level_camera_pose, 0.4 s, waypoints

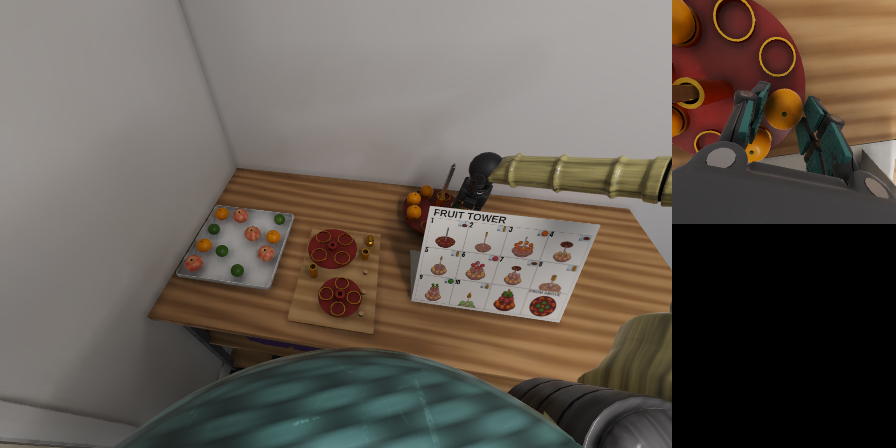R 437 710 658, 14 97 22, 85 0 -52, 45. Base. Head -13 50. Camera 812, 0 76 65, 100 0 0
R609677415514597522585500448045 B500500500 E500500

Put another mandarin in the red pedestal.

R609681414514597522585500448041
